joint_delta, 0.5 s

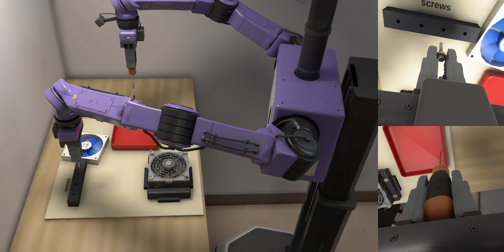R joints 115 16 82 59 -23 -127 -105, 586 -96 264, -1 1 -100, 24 -97 -1, 30. L joints 111 15 48 45 -19 -98 63, 664 211 116, -1 0 -100, 25 -97 0, 13. Torso joints 712. Camera 187 992 948, 14 -76 -64, -98 -20 2

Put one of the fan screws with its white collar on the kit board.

R500500500499501499500490 L463479494453493521473496
